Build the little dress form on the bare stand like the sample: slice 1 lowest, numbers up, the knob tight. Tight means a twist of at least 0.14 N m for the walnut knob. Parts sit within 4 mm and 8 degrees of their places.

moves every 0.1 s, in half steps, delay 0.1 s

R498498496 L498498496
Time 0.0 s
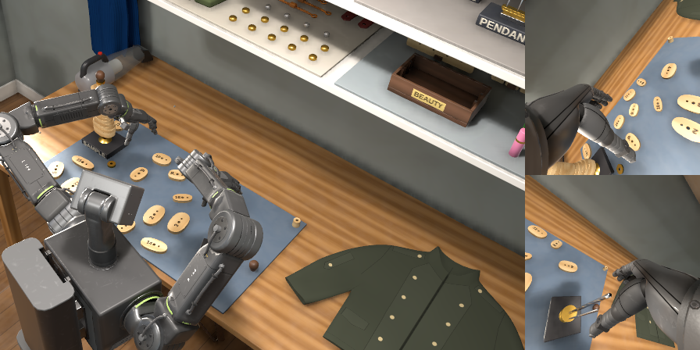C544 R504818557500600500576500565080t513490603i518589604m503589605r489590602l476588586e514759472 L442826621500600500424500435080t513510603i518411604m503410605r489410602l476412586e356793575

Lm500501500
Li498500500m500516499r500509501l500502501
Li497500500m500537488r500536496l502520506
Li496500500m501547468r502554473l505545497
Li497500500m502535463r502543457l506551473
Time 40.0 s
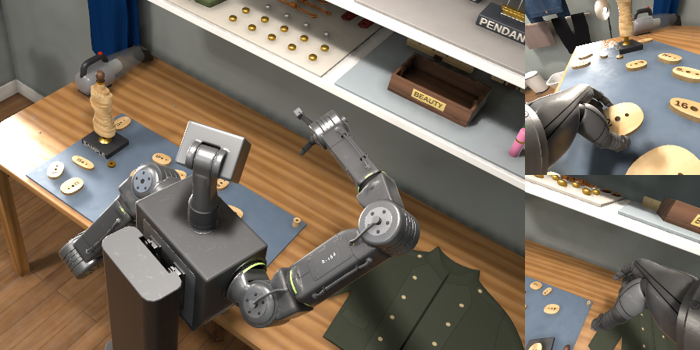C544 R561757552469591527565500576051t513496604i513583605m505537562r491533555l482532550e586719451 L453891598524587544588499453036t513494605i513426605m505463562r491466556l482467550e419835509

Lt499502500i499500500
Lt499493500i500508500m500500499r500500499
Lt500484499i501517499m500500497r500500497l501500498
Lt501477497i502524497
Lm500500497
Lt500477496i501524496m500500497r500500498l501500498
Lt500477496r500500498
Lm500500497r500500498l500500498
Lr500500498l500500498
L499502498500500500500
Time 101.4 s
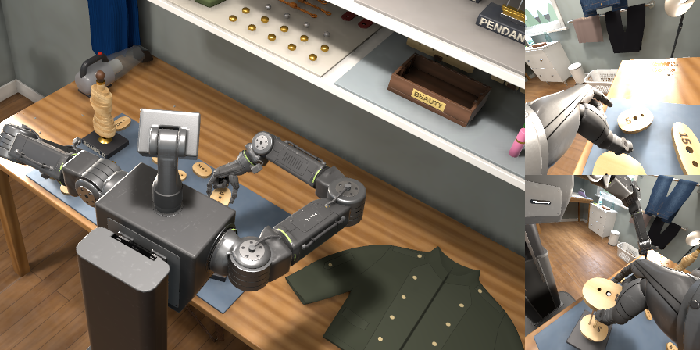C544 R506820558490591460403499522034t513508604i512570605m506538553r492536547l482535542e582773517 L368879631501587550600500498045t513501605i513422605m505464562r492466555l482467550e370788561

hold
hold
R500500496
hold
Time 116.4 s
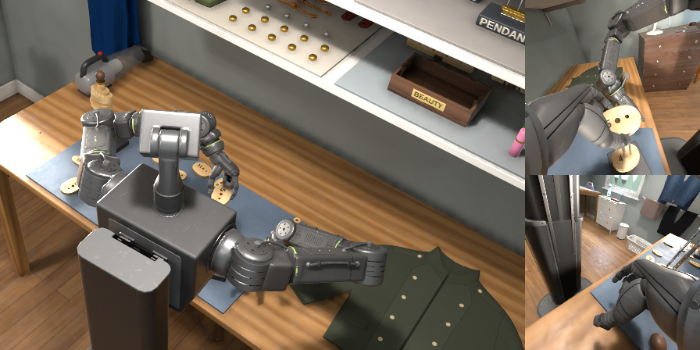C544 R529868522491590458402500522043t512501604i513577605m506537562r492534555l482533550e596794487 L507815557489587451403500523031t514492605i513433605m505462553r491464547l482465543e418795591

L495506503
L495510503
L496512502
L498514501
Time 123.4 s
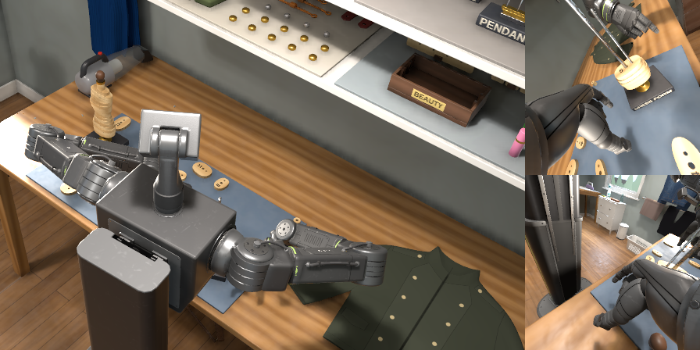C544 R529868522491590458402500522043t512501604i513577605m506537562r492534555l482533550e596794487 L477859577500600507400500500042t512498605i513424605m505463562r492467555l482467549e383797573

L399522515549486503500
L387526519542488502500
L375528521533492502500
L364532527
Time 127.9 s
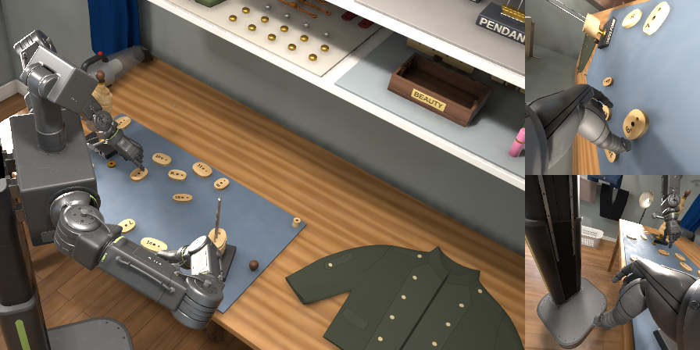C544 R466868522466590473438500579043t512501604i513577605m506537562r492534555l482533550e496794452 L432877643521593531417500555042t512498605i513424605m505463562r492467555l482467549e360776651

L520558512
L517564511
L511560508
L505548504
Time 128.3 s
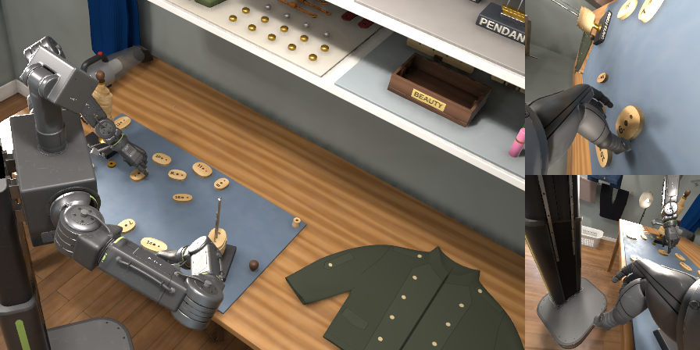C544 R466868521466590474438500579043t512501604i513577605m506537562r492534555l482533550e496794452 L435885644521593530417500556042t512498605i513424605m505463562r492467555l482467550e366781652

L500534500
L497520499
hold
hold
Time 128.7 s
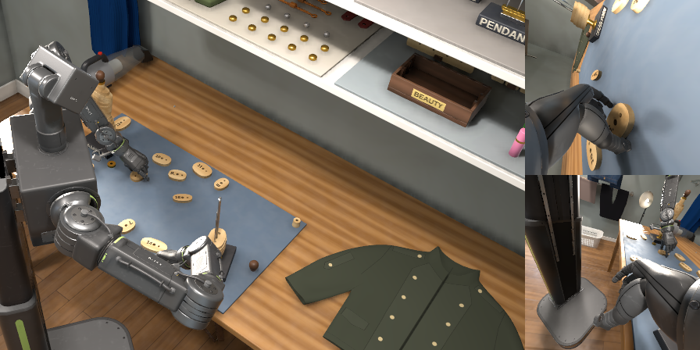C544 R466868521466590474438500579043t512501604i513577605m506537562r492534555l482533550e496794452 L436891645521593530417500556042t512498605i513424605m505463562r492467555l482467549e370786653

Lt501499500i500503500
Lt501493500i500509500
Lt501489500i500512500
Li500507500
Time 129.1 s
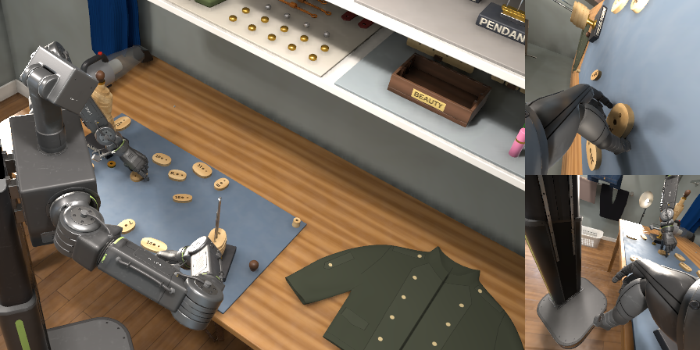C544 R466868521466590474438500579043t512501604i513577605m506537562r492534555l482533550e496794452 L436891645521593531417500556040t511498604i512426605m505463562r492467555l482467549e371786653

Lt501489500i501505500
Li501505500
Lt502497500
Lt502497500
Lt502496500
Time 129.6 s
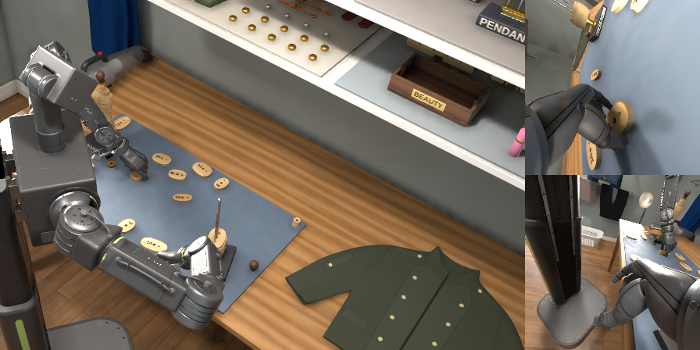C544 R466868521466590474438500579043t512501604i513577605m506537562r492534555l482533550e496794452 L436891645521593531417500556032t511492604i512429605m505463562r492467555l482467549e371786653

Li501506500
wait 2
Lt502495500
hold
Li501505500
Lt503487499i502514499m500500498r500499498l500500499
Lt503478497i503522497m500500497r500500497l500500498
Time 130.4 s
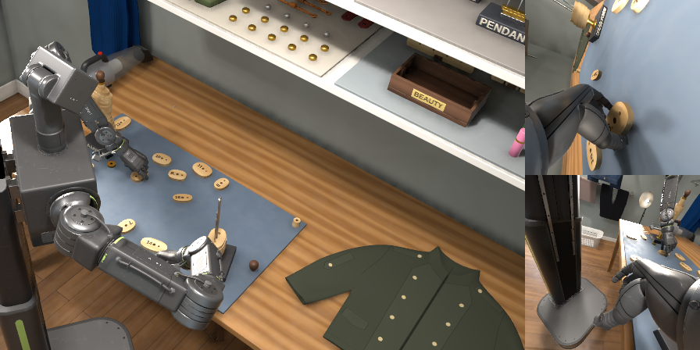C544 R466868521466590474438500579043t512501604i513577605m506537562r492534555l482533550e496794452 L436891645521593531417501556032t511491604i512430605m505463562r492467555l482467549e371786653

Lt503476496i503524496
Lt503477495i503524494m500500497r500500498l500500498
Lt503477495i503525494r500500498l501500498
Lm500500497r500500498
Li503524495r500500498l500500498
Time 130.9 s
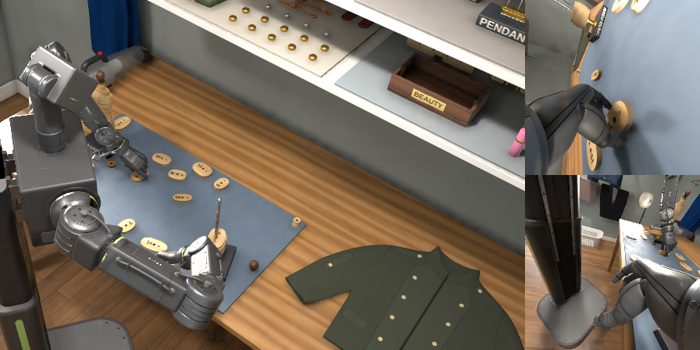C544 R466868521466590474438500579043t512501604i513577605m506537562r492534555l482533550e496794452 L436891645521593531417501556026t511487604i512433605m505463558r492466551l482467546e371786653

Lt503479496i503523496m500500497r500500498
Lt503481496i503521496r500500498l500500498
Lt503483497i503519497m500500498r500499498l500499498
L497500499t502485498i502517498m500499498
L497486499t502486498i502516498
L501470497r500499499l500499499
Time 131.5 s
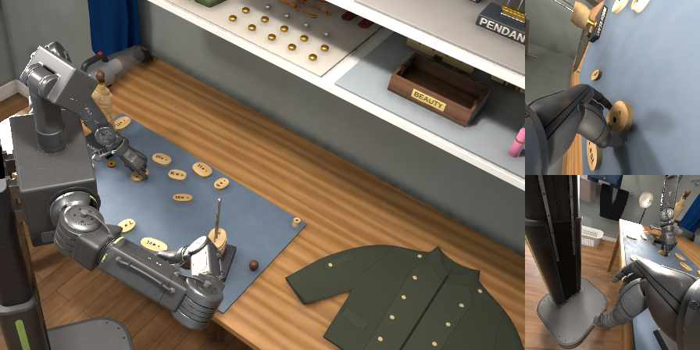C544 R466868521466590474438500579043t512501604i513577605m506537562r492534555l482533550e496794452 L436890645521593530417501556027t511488604i512433605m505463553r492466548l482466543e371786653

L517454486502498499500
L534444470t501484498i501517497
L558446448500496500500i501518497r499499499
L581454426500494500500t502483497
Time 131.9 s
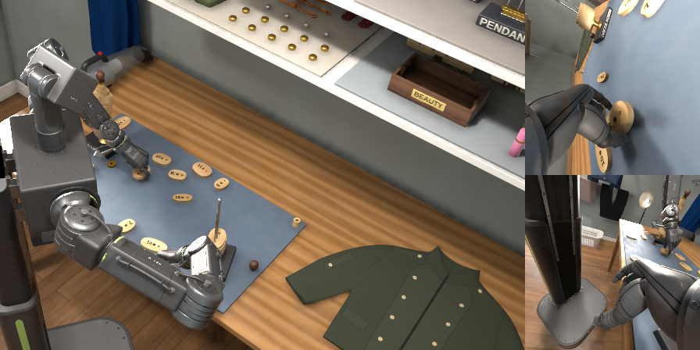C544 R466868521466590473438500579043t512501604i513577605m506537562r492534555l482533550e496794452 L439884643521593531417500555028t512488605i512433605m505462553r492465547l482465542e368783653

L595466411498492501500t501482497i502518497
L602474403499490503500r500499500e590532515
L605474399499490503500e609534511
L606466398500490500500
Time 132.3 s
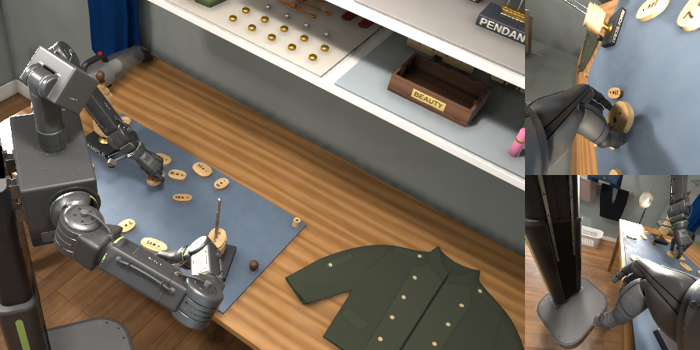C544 R466868521466590473438500579043t512501604i513577605m506537562r492534555l482533550e496794452 L453879630520593532414501551028t512488605i512434605m505462553r491464547l482465542e375786654

L603454400500488500500
L599442402500486500500
L593428403500486500500
L586418407502486499500e615502485
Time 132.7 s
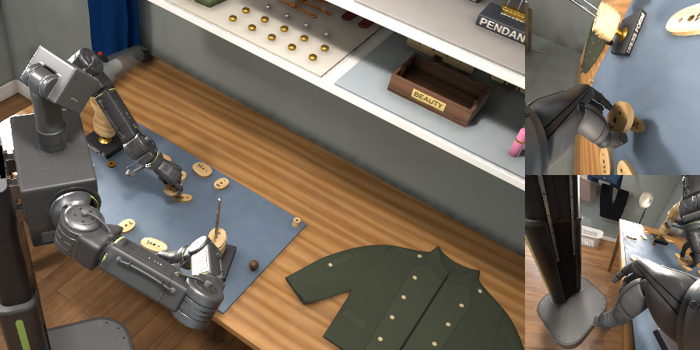C544 R466868521466590473438500579043t512501604i513577605m506537562r492534555l482533550e496794452 L470872615517593533411500545027t512488605i512434605m505462553r491464547l482465542e393790655

L580408408502488499500e614486483
L574398414500486500500
L569392417500486500500
L563386420500486500500
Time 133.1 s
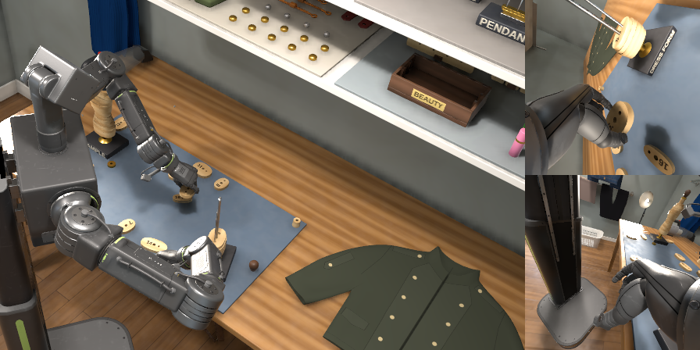C544 R466868521466590474438500579043t512501604i513577605m506537562r492534555l482533550e496794452 L482858601515593534408500538027t512488605i512434605m505462553r491464547l482465542e410790652

L560384422502488499500
L556380424500488500500t500483497i502517497e601444456
L555378426499488498500e601414451
L554376427500488500500e597384440
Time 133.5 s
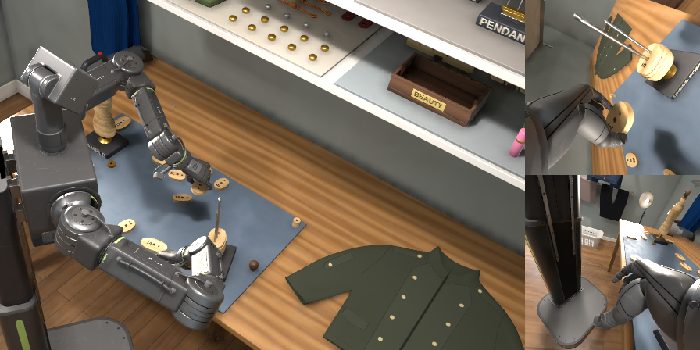C544 R466868521466590474438500579043t512501604i513577605m506537562r492534555l482533550e496794452 L492840589512593535405500532027t511488604i512433605m505462553r491464547l482465542e426784647

L552378428500488500500e589362426
L550380429500488500500e574350418
L546390434500490500500e554354416
L541402441500492500500e537368418
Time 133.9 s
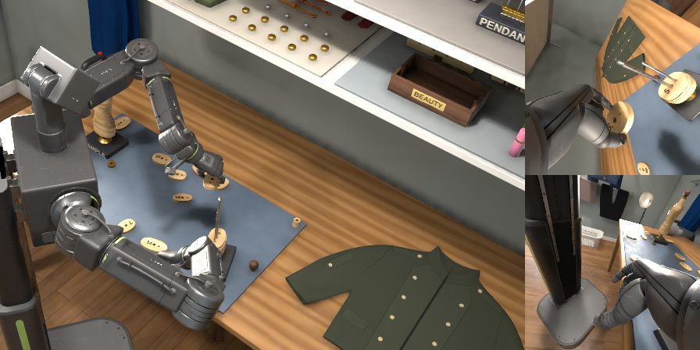C544 R466868521466590474438500579043t512501604i513577605m506537562r492534555l482533550e496794452 L500822578510593536403500526027t510488604i512433605m505462553r491464547l482465542e440765637

L532430455e523402430
L523458467501496497500
L514482481
hold
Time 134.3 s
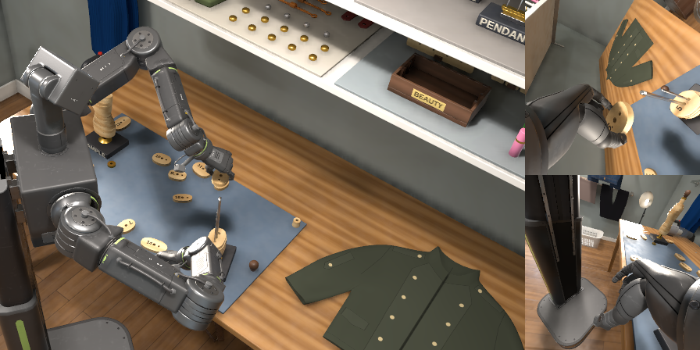C544 R466868521466590474438500579043t512501604i513577605m506537562r492534555l482533550e496794452 L505812571509593536403500523027t510488604i512433605m505462553r491464547l482465542e445748626

hold
hold
Lt502483497
hold
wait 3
